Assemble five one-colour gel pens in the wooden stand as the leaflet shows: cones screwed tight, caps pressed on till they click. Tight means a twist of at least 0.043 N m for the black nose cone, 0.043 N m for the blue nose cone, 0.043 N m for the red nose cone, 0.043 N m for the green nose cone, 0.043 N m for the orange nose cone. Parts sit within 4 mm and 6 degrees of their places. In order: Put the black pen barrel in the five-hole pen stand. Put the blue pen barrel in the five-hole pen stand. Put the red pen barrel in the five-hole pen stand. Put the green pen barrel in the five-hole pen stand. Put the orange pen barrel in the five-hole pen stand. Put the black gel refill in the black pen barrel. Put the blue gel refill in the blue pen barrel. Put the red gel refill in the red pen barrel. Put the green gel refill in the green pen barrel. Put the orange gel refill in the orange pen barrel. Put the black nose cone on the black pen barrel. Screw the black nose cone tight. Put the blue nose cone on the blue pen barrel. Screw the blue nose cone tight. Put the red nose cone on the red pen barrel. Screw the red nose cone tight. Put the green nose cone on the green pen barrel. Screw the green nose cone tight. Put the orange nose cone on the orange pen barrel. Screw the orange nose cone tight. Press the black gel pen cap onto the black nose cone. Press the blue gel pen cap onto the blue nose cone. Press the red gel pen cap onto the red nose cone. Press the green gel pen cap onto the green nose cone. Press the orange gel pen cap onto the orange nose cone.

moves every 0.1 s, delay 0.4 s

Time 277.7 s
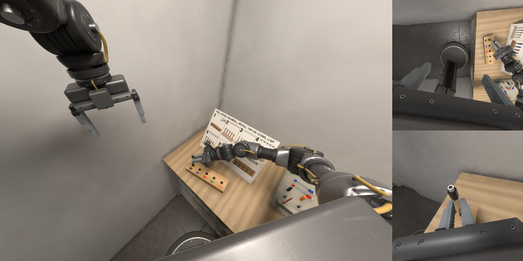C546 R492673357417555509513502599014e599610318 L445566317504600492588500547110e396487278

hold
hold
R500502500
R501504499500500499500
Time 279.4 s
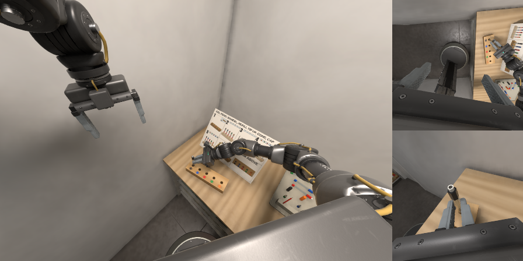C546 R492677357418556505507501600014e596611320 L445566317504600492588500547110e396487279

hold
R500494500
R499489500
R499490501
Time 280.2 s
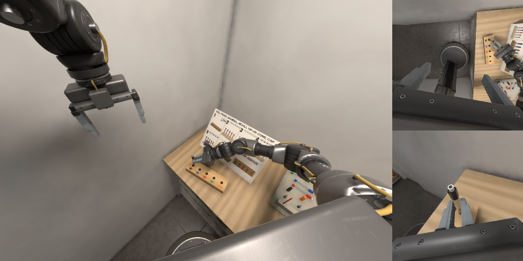C546 R493674357418557505508501600014e597610320 L445566317504600492588500547110e396487278

R500501500
R500503500
R499505500
R499506500
R500505500
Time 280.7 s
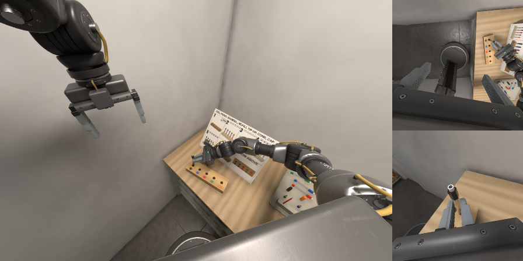C546 R493673357418557505507501600014e597609320 L445566317504600492588500547110e396487278

R500504499
R500504499
R500504500
R500504500
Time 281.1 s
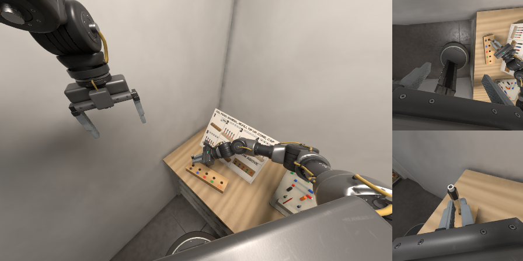C546 R492675357418557505507501600014e596610320 L445566317504600492588500547110e396487278

R500505500
R501507500
R501509500
R501500500
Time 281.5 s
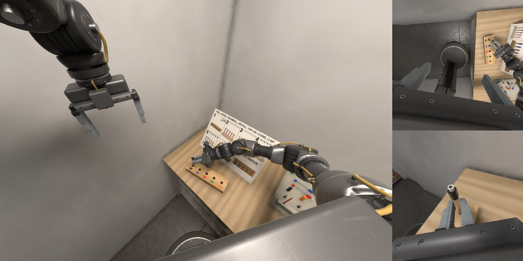C546 R492677357418557505507502600014e596611320 L445566317504600492588500547110e396487278

hold
hold
hold
hold
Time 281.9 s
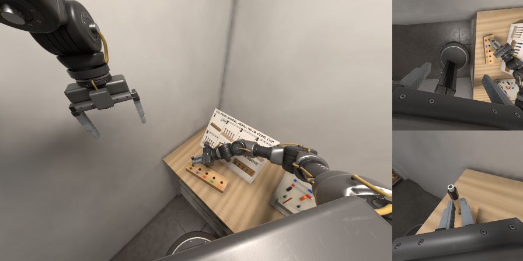C546 R492677357417556505507501600014e596611320 L445566317504600492588500547110e396487279

hold
R501497500
R501494500
R500490500
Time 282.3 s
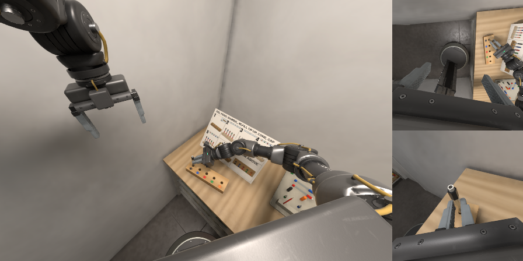C546 R492677357418557505507502600014e596611319 L445566317504600492588500547110e396487278

R500490500
R500493499
hold
R500499500
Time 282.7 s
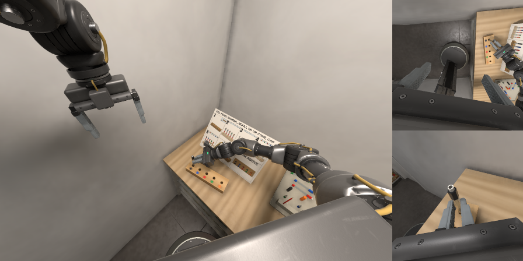C546 R493675357418557505507502600014e597610319 L445566317504600492588500547110e396487278

hold
hold
R500501500
R500504500
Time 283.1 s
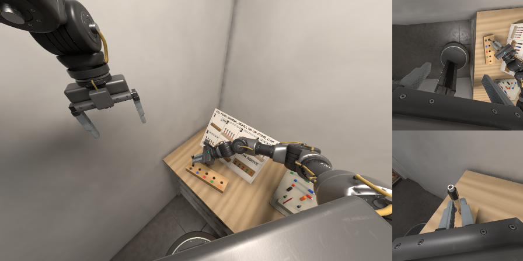C546 R493673357418557505507501600014e597609320 L445566317504600492588500547110e396487278

R500506499500500499500
R500506499
R500505500
R500504500
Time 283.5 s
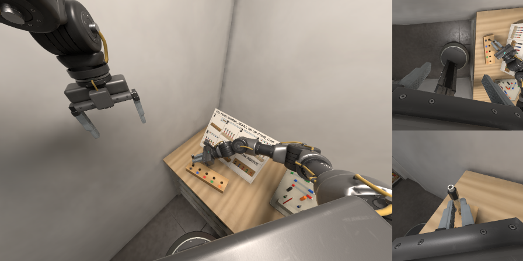C546 R493674357418557505507502600014e597610320 L445566317504600492588500547110e396487278

R499503500
R499504500
R500505500
R500505499
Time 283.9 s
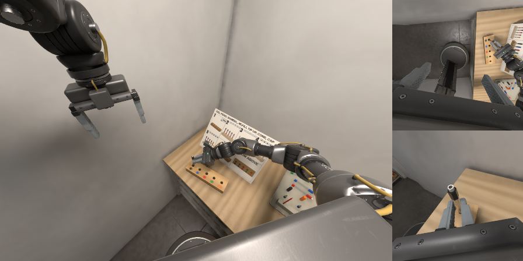C546 R493676357418558505507501600014e596610320 L445566317504600492588500547110e396487278

R501507499
R500500500500500500500
R501500500
hold
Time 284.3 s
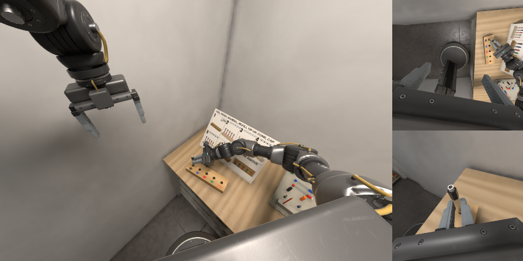C546 R492677357418557505507501600014e596611320 L445566317504600492588500547110e396487278

R501500500500500499500
hold
hold
hold
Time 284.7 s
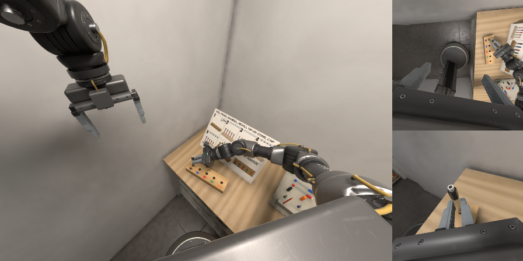C546 R492677357418557505507501600014e596611319 L445566317504600492588500547110e396487278

R501497500499500499500
R501494500
R501490500
R500490500
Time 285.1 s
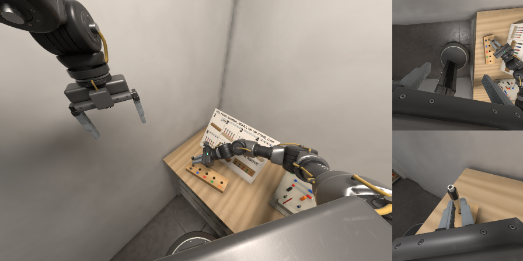C546 R492677357418557506507501600014e596611319 L445566317504600492588500547110e396487278

R500493500
hold
hold
hold
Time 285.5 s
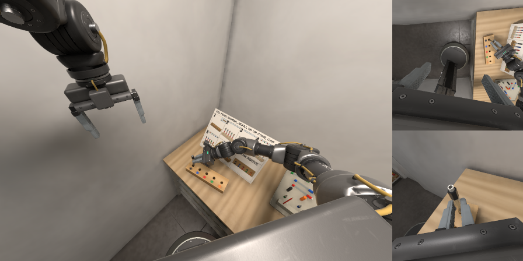C546 R493674357419558505508502600014e597610320 L445566317504600492588500547110e396487278

R500501500
R500503500
R500505500
R500506500
R500505500
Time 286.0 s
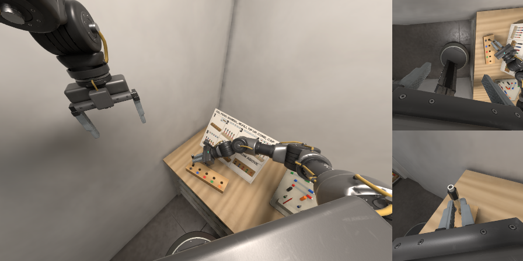C546 R493673357419558505508502600014e597609320 L445566317504600492588500547110e396487278

R500504500
R500503500
R500504500
R500504500
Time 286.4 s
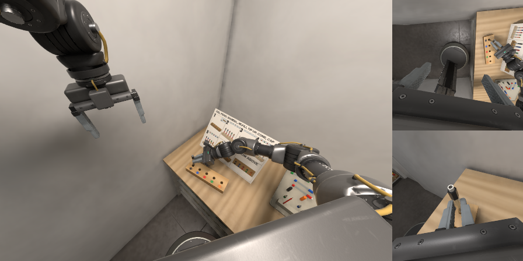C546 R493675357418558505507502600014e596610320 L445566317504600492588500547110e396487278

R500506500
R500508500
R500500500
hold
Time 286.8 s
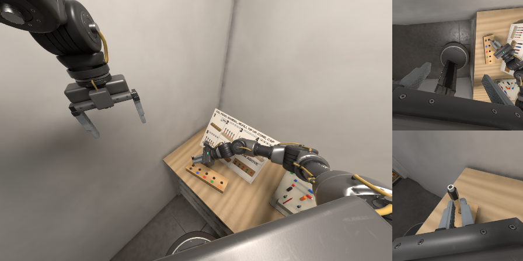C546 R493676357418557505507502600014e596611320 L445566317504600492588500547110e396487278

hold
hold
hold
hold
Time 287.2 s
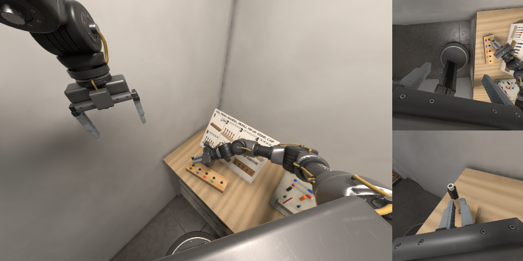C546 R493676357418557505507502600013e596611319 L445566317504600492588500547110e396487278

hold
R499500500
R499499499499500500500
R499500499
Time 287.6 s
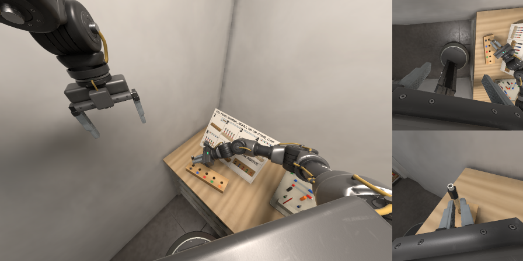C546 R493676357419558505508502600013e596611320 L445566317504600492588500547110e396487278

R499502499
R499504500
R500505500
R500508500
R500509499
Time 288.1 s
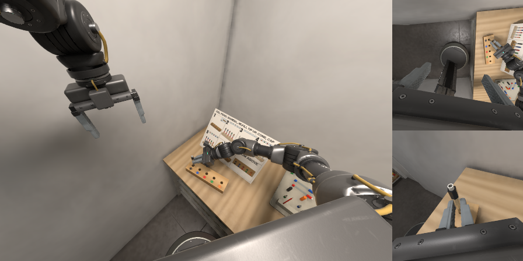C546 R492676357419558505508503600013e596611319 L445566317504600492588500547110e396487278

R502510499
R502507499
R502506499
R501507499
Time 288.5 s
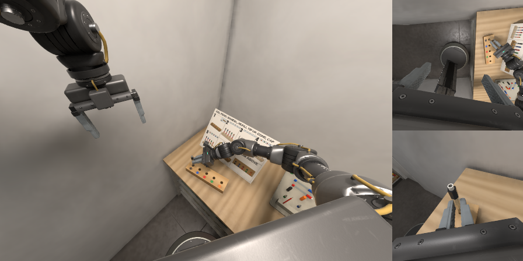C546 R492678357418557505508502600013e595612319 L445566317504600492588500547110e396487279

R501508499
R501510499
R501511499
R500499500500500499500
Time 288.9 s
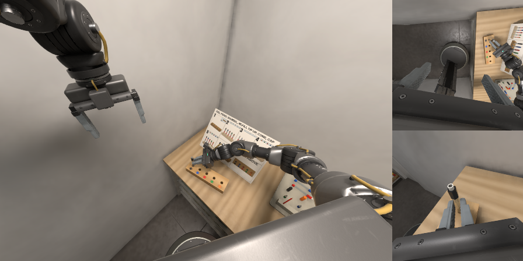C546 R492680357418557505507502600013e594613319 L445566317504600492588500547110e396487278

R500498500
hold
hold
hold
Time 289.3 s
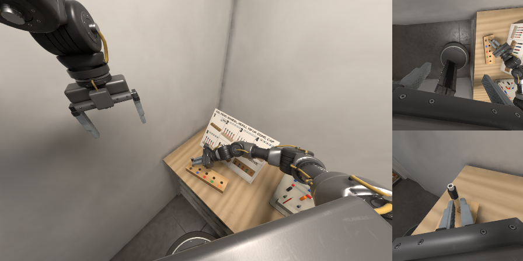C546 R492681357417556505507502600013e594614319 L445566317504600492588500547110e396487279

hold
hold
hold
R500499500499500499500
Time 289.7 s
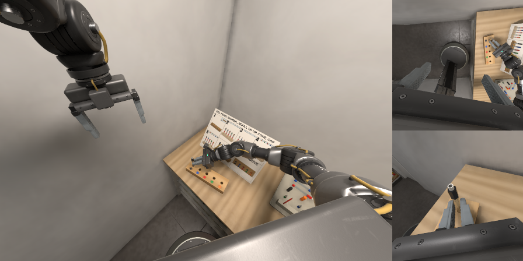C546 R492681357418557504507502600013e594613318 L445566317504600492588500547110e396487278

R501499499500498499500
R501499499501495501500
R501500499
R501501500
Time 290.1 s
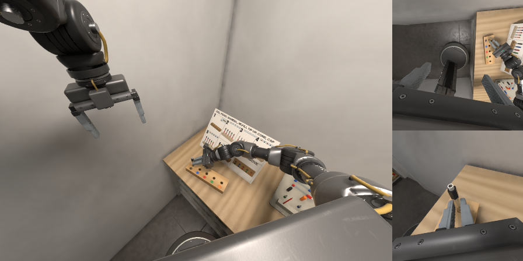C546 R492681357418557505507502600013e594613318 L445566317504600492588500547110e396487278

R501502500
R501503500
R501505500
R501506500
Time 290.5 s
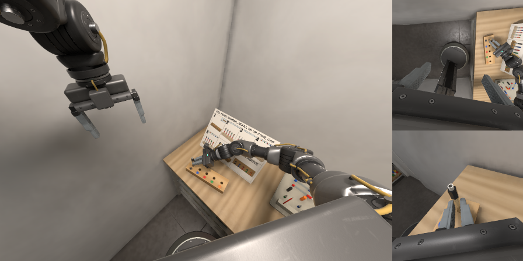C546 R492681357417556501503501600013e593612320 L445566317504600492588500547110e396487278

R501506500
hold
hold
hold
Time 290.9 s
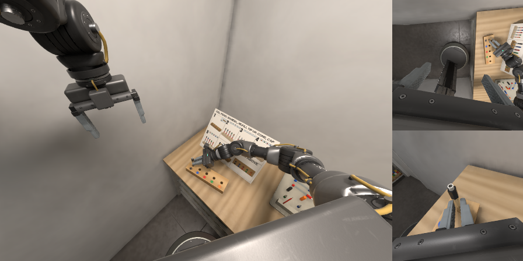C546 R492682357417556501502501600013e592613320 L445566317504600492588500547110e396487279

hold
R501503500
R501504500500501500500
R501506499
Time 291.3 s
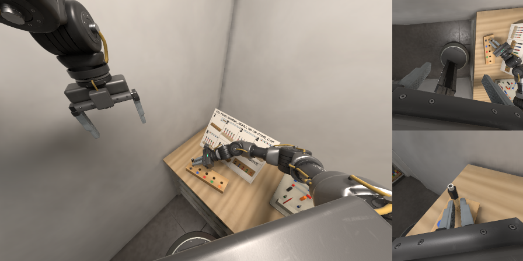C546 R492683357417556501502501600013e592613320 L445566317504600492588500547110e396487278

R501506500
hold
hold
R500502499500500499515
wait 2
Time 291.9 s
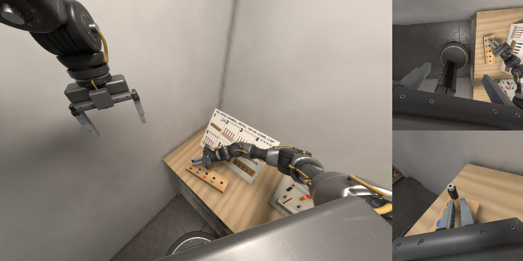C546 R492684357416555502503501600013e592614319 L445566317504600492588500547110e396487278

R500501500500500499500
hold
hold
hold
